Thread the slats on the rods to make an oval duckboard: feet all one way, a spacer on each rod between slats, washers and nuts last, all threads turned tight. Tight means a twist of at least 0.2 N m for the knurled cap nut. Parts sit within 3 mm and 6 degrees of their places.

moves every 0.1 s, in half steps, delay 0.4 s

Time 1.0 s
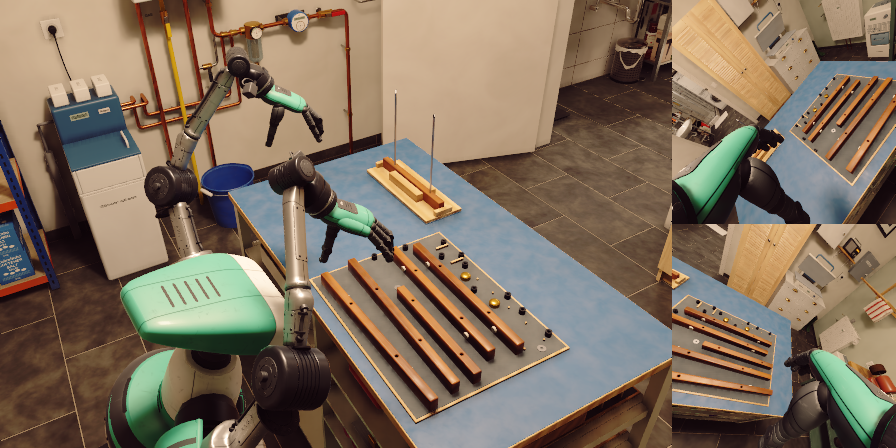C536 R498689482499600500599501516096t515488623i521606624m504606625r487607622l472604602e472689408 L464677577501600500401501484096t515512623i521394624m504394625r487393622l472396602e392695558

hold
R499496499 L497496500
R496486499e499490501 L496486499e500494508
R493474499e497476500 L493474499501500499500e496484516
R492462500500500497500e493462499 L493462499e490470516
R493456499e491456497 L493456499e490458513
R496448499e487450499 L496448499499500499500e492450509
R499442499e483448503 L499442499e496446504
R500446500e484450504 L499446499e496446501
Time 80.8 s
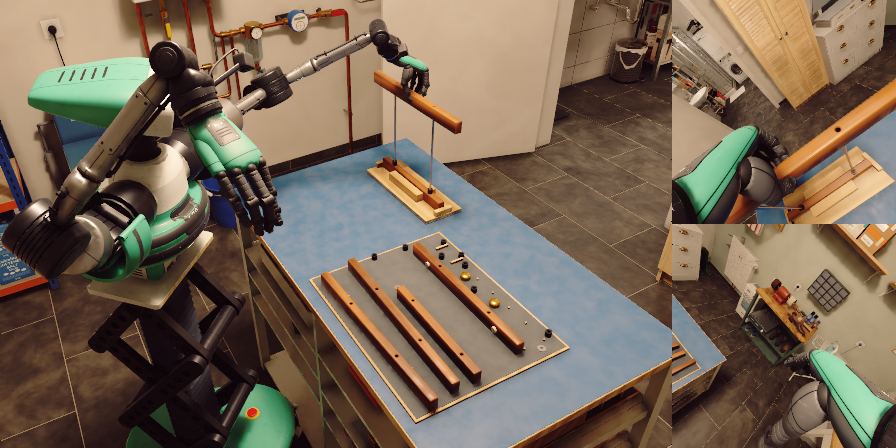C536 R460632439499600501570501429096t515488623i521606624m504606625r487607622l472604602e384640436 L544698674500600491409496458017t515470624i521437625m504438625r487438621l472440609e444680659

L500598500
L499600499
L499600499
L499600499500500500500
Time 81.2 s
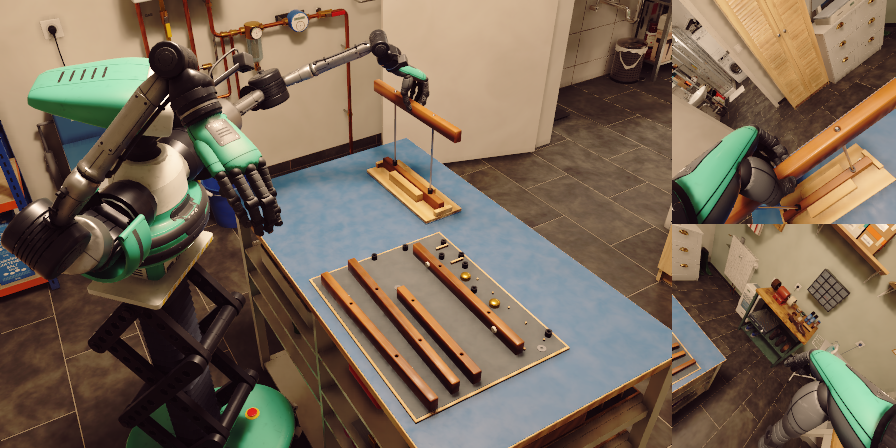C536 R459632439499600501570501429096t515488623i521606624m504606625r487607622l472604602e384640436 L544709674500600492409496458017t515470624i521437625m504438625r487438621l472440609e440682661

L499600499
L499600499
L500592500
L499580499e511508497
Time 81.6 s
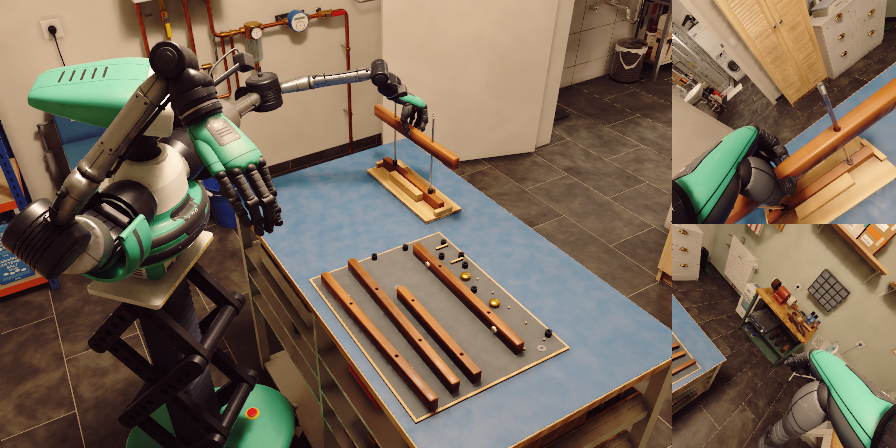C536 R460632439499600501570501429096t515488623i521606624m504606625r487607622l472604602e384640436 L544730674500600492409497458017t515470624i521437625m504438625r487438621l472440609e437685663

L497556500
L499532499500500500500
L497514500
hold
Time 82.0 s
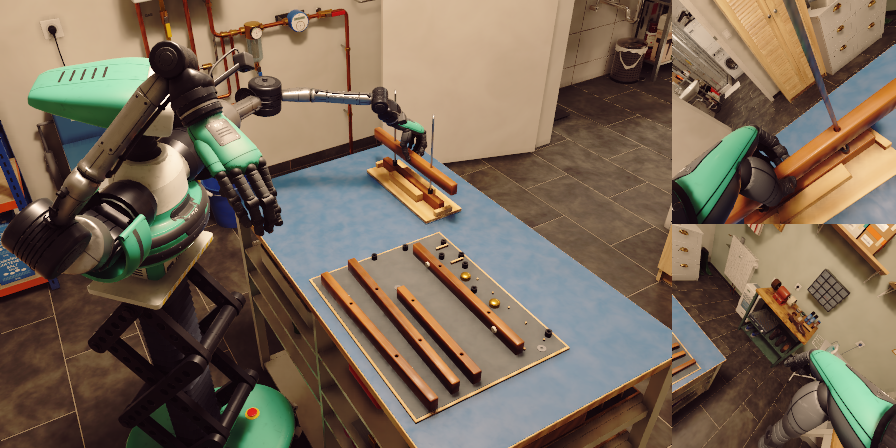C536 R460632439499600501570501429096t515488623i521606624m504606625r487607622l472604602e384640436 L544750674500600492410497458017t515470624i521437625m504438625r487438621l472440609e438688663

hold
R499500499
L499498499t498489497i500507498m500503499l501501500
Lt499496499i500502499m500501499r500501500
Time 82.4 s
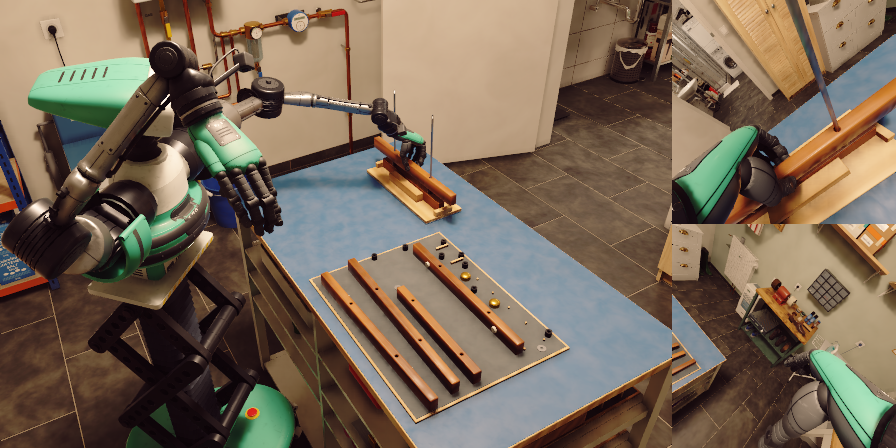C536 R460632439499600501570501429096t515488623i521606624m504606625r487607622l472604602e384640436 L544755674500600493410497457017t515470624i521437625m504438625r487438621l472441609e439689662

Lt500501500i500499500m500499500r500499500l500499500
Lt500501500i500499500m500499500r500498500l500498500
Lt500502500i500498500m500498500r500497500l500497500
L500498500t500502500i500498500m500497500r500497500l500497500
Lt500505500i500495500m500494500r500493500l500493500
Lt500507500i500492500m500493500r500492500l500488500
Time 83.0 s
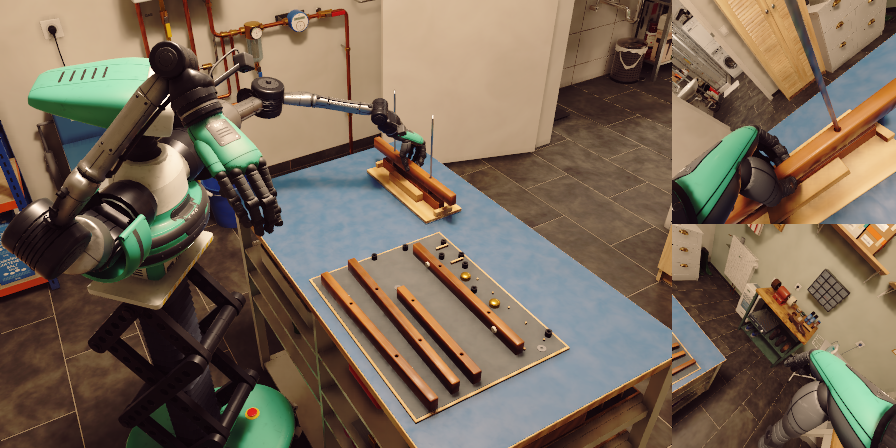C536 R460632439499600501570501429096t515488623i521606624m504606625r487607622l472604602e384640436 L544755674500600493410497457020t515471625i521436626m504437625r487438622l473440609e439689662

Lt500505500i500494500l500490500
Li500498500l500493500
hold
Ll500499500
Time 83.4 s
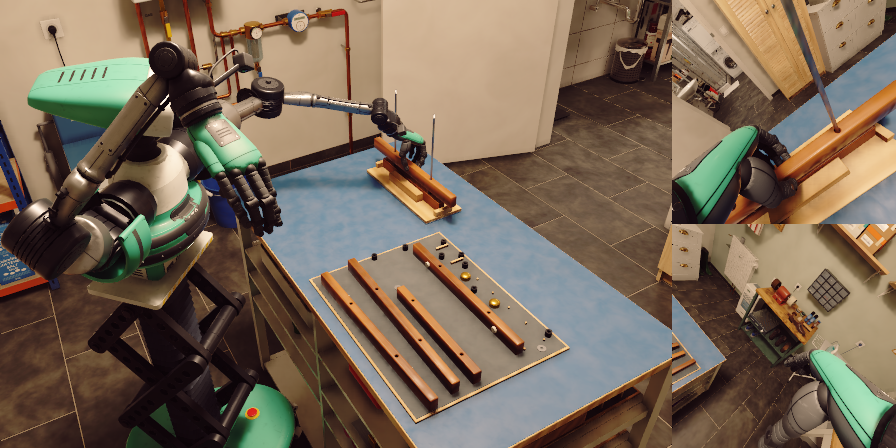C536 R459632439499600501570501429096t515488623i521606624m504606625r487607622l472604602e384640436 L544754674500600493410497458028t515475625i521432626m504432625r487432622l473434609e439689662

L500498500
L500490500503500500500
L500480500506500500500
L499466499508500500500
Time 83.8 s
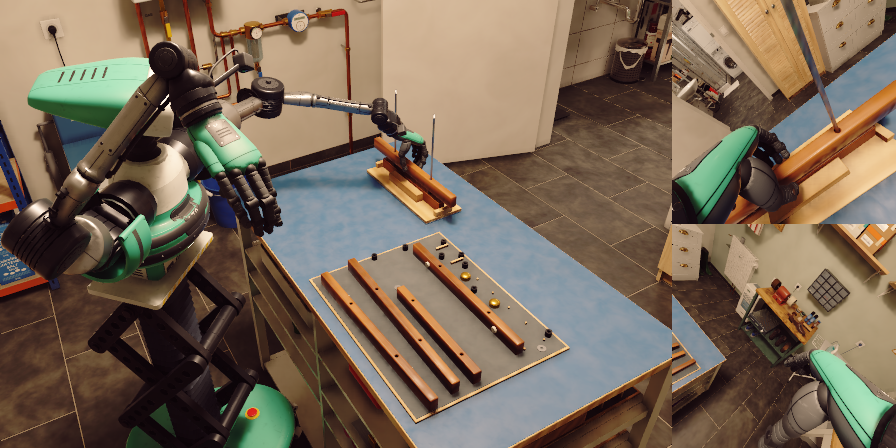C536 R459632439499600501570501429096t515488623i521606624m504606625r487607622l472604602e384640436 L544755674500600493410497458036t515479625i521428626m504428625r487428622l473425609e439689662

L499456499508500500500
L501460499508500500500
L500474500
L500488500503500500500
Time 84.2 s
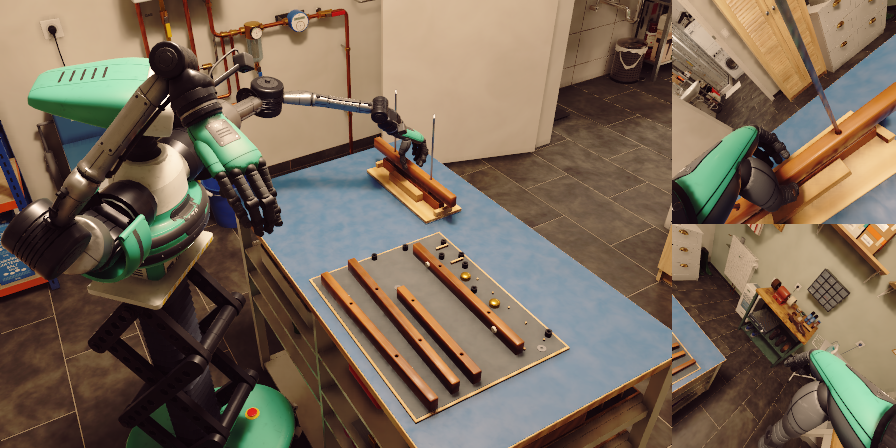C536 R460632439499600501570501429096t515488623i521606624m504606625r487607622l472604602e384640436 L544751674500600496410498457036t515479625i521428626m504428625r487428622l473425609e438688663

hold
L500498500
hold
hold
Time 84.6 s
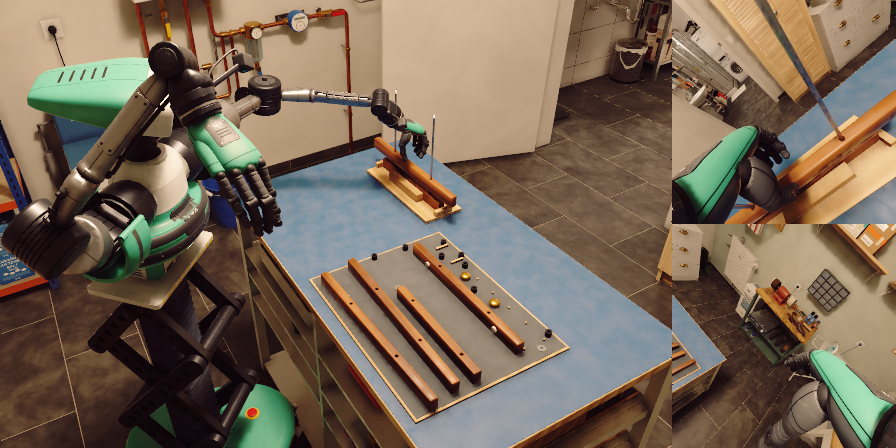C536 R459632439499600501570501429096t515488623i521606624m504606625r487607622l472604602e384640436 L544745674500600500410500457036t515479625i521428626m504428625r487428622l473425609e437687663

Lt500504501i499495501m500504498r500501500
Lt500514502i498484502m500517487r501513493l501505499
Lt500525500i496475500m501526469r502529475l504522490
Lt500527498i495476498m502523460r503530455l507536469
Lt500520496i496482496m502511467r502516459l504527459
Lm501503483r501504475l502512466
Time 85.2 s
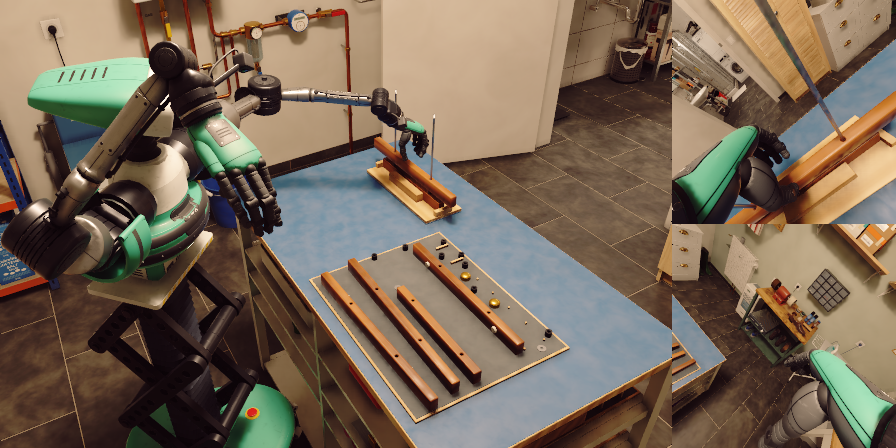C536 R459632439499600501570501429096t515488623i521606624m504606625r487607622l472604602e384640436 L544745674500600500410500457038t515481625i520425626m504431624r487428621l473425609e437687663

Lm500501494l500500481
Lt500501500m500500496r500500494
L500500500l500500496
hold
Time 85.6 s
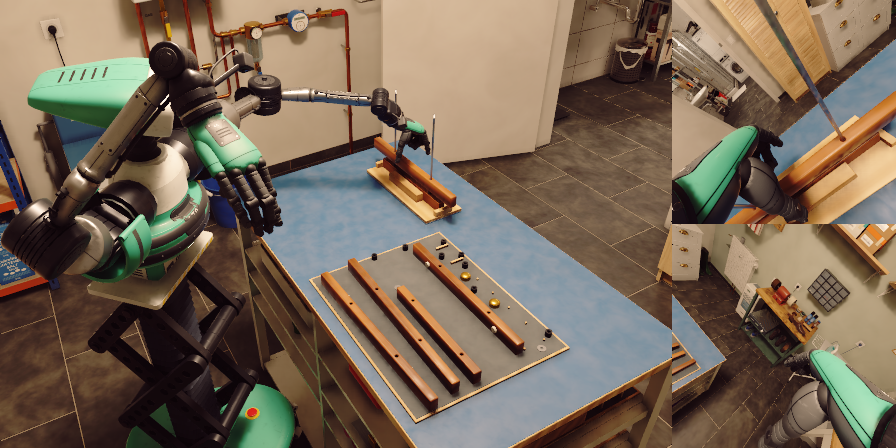C536 R459632439499600501570501429096t515488623i521606624m504606625r487607622l472604602e384640436 L544745674500600500410500457068t515510623i515396624m506457580r490460574l479461573e437687663

L499500499t500492502i500503501
L491496489499498499500t500486502i500508502
L481492473497496500500t500485501i500511502
L469488449494492497500t500489500i500512501
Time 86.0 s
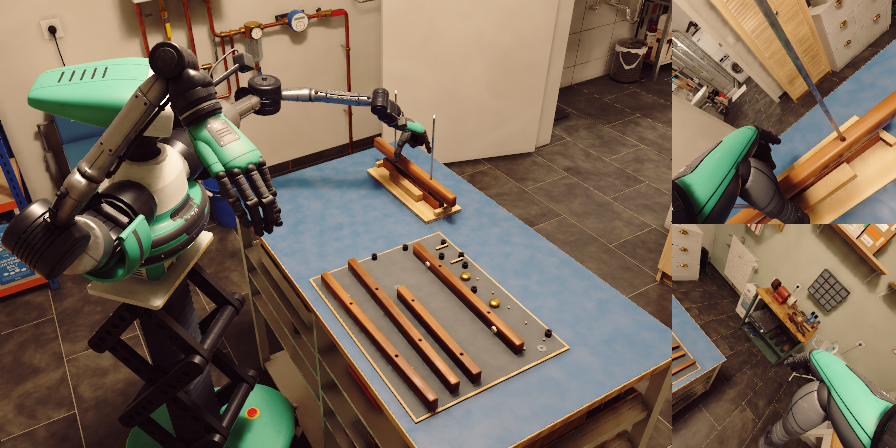C536 R459632439499600501570501429096t515488623i521606624m504606625r487607622l472604602e384640436 L544745674500600500410500457072t515512623i515394624m506457575r490460567l478461560e437687663

L460488430493486496500t500491500i500511500
L461498411490482496500t500489500i500510500
L470508400489478494500t500488500i500510500
L478520391487476493500t500490500i500510500
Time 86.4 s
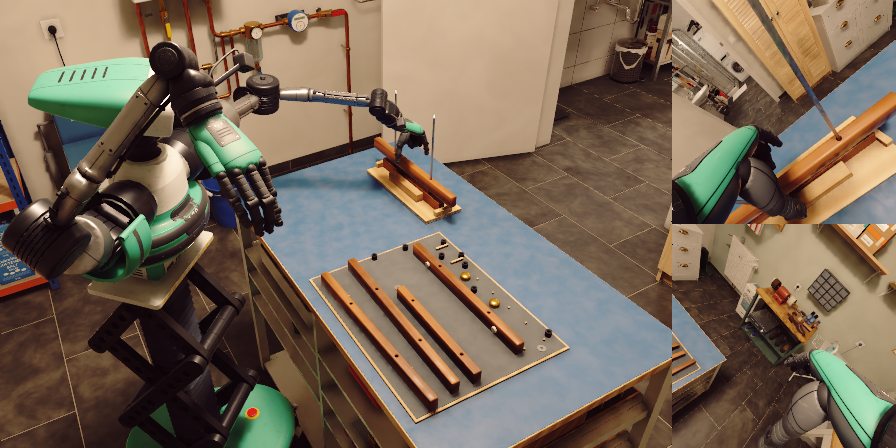C536 R460632439499600501570501429096t515488623i521606624m504606625r487607622l472604602e384640436 L542744670500600499410500456052t515497625i515404626m506457575r490460566l478461560e434686665

L484524388486474492500t500491500i500510500
L485526387486474492500t500492500i500512500
L484526388486474492500t500499500i500506500
L482526387487474490500t501495499i501508499m500499499r500500499l501499499
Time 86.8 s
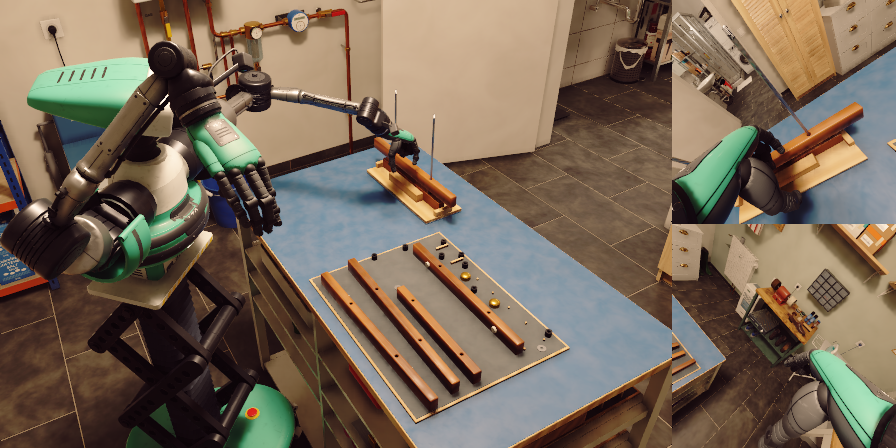C536 R459632439499600501570501429096t515488623i521606624m504606625r487607622l472604602e384640436 L535744652506600493418501443032t515485625i515418626m506457575r490460566l478461560e431686666

L482526390487474490500t501498500i500504500m500499500l501500500e551512471
L482532395489472489500t500497499i500504499e553516466
L487536405490472487500t501491498i501509498m500500498r500499498l500500499
L485548421490474490500t500499500i500502500m500501500r500499500l499500500
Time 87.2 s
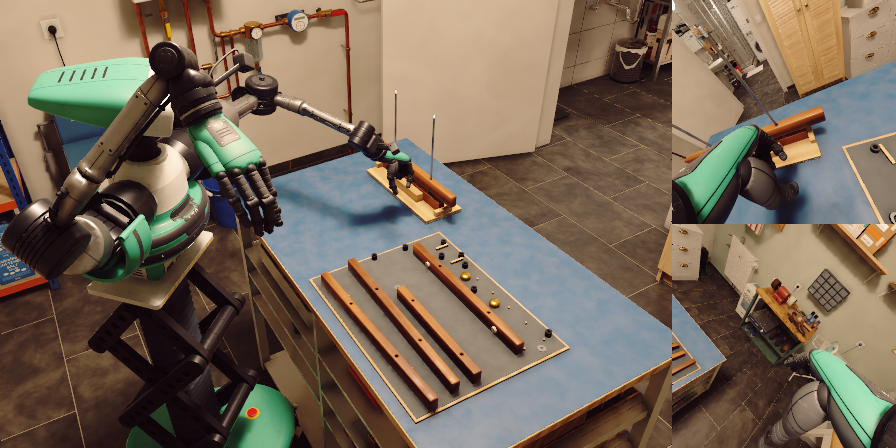C536 R460632439499600501570501429096t515488623i521606624m504606625r487607622l472604602e384640436 L532750628515598486430500429020t515478625i515429626m506457575r490460566l478461560e438689663

L490550439490478490500t500495499i500505499m500500499r500500499l500500499
L493538459494484492500t499503501i499496501m500500501r500500501l500500501
L496522476497490494500
L497508489
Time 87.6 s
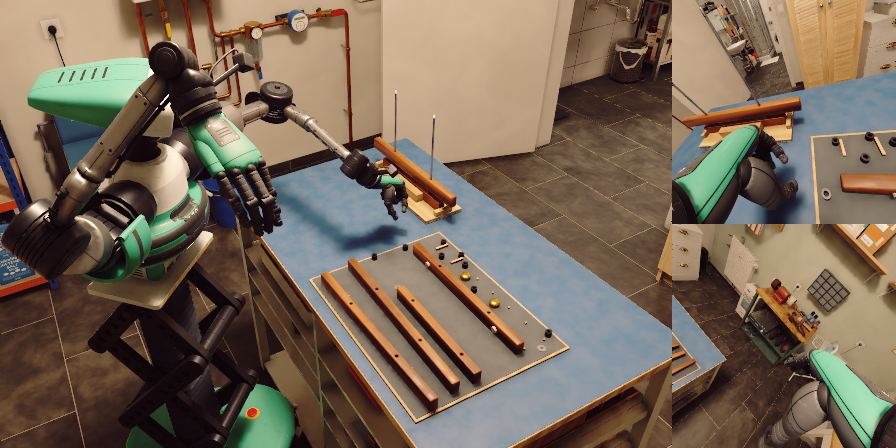C536 R459632439499600501570501429096t515488623i521606624m504606625r487607622l472604602e384640436 L530757607526595483445500417009t516471623i516437624m506456573r490460565l479461559e449693655

L500502497
hold
L500500500
hold
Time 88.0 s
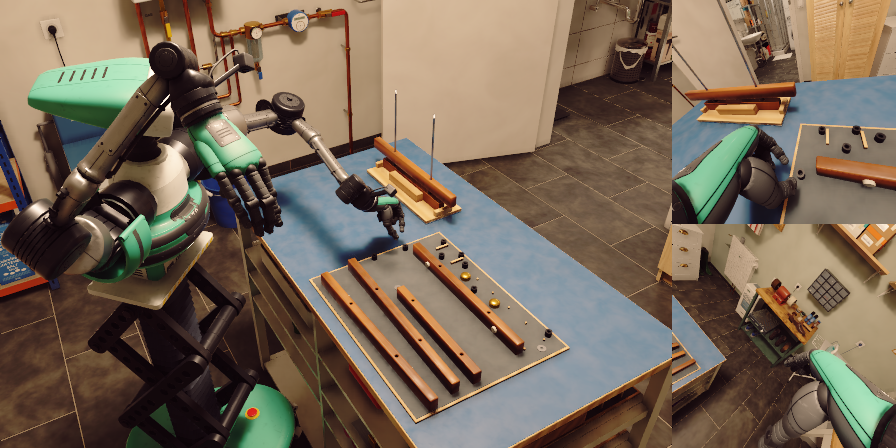C536 R460632439499600501570501429096t515488623i521606624m504606625r487607622l472604602e384640436 L529764599533593483454500411012t515473624i515434625m506457574r490460566l478461560e453697651

hold
L507508499
L514520500
L520534500
L523542500
L516538498
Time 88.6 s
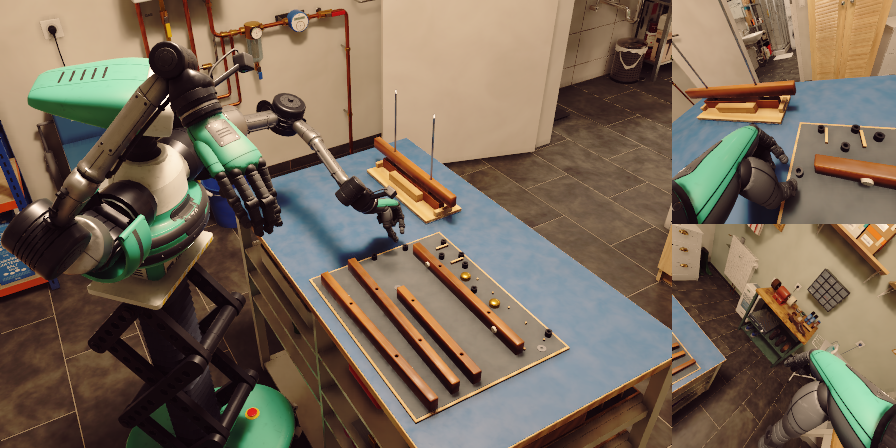C536 R459632439499600501570501429096t515488623i521606624m504606625r487607622l472604602e384640436 L529764599533593483454500411013t515473624i515434625m506456574r490459566l478461560e453697650

L506526500
L500512500
hold
hold
